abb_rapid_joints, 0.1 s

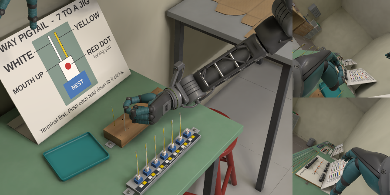R joints 8 7 -26 129 -8 -75 19, 518 -79 405, 40 8 -91, 90 16 41, 96, tips 15 -12 123, 21 106 124, 4 106 125, -13 107 122. L joints -33 1 -25 82 26 51 52, 323 55 140, 80 -60 0, -60 -79 -13, 0, tips 18 -39 106, 20 -50 108, 7 -45 64, -10 -42 56. Torso joints 544. Base. Camera 830 818 941, -47 -61 -64, -79 62 -1
T_ROB_R: MoveAbsJ [8.5,7.4,-26.0,129.4,-8.1,-75.2,18.8], vmax, fine, tool0;
T_ROB_R: g_MoveTo 96.0;
T_ROB_R: Set_thumb [14.9,-12.1,123.1];
T_ROB_R: Set_index [21.1,105.7,124.2];
T_ROB_R: Set_middle [3.9,106.3,125.3];
T_ROB_R: Set_ring [-12.5,106.7,121.6];
T_ROB_L: MoveAbsJ [-32.6,0.6,-25.4,81.8,26.1,51.0,51.7], vmax, fine, tool0;
T_ROB_L: g_MoveTo 0.0;
T_ROB_L: Set_thumb [17.6,-39.5,106.0];
T_ROB_L: Set_index [19.9,-50.0,107.5];
T_ROB_L: Set_middle [6.7,-44.5,63.7];
T_ROB_L: Set_ring [-10.0,-42.2,56.5];
Set_torso [543.6];
Set_base [0.0,0.0,0.0];

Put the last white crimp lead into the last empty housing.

T_ROB_R: MoveAbsJ [8.4,7.4,-26.0,129.4,-8.2,-75.1,18.8], vmax, fine, tool0;
T_ROB_R: Set_thumb [14.9,-12.0,123.1];
T_ROB_L: MoveAbsJ [-36.4,2.7,-28.1,82.4,27.2,55.8,50.9], vmax, fine, tool0;
T_ROB_L: Set_thumb [17.7,-43.2,104.2];
T_ROB_L: Set_index [20.4,-46.0,105.0];
T_ROB_L: Set_middle [6.7,-44.6,63.7];
T_ROB_L: Set_ring [-10.0,-42.2,56.4];
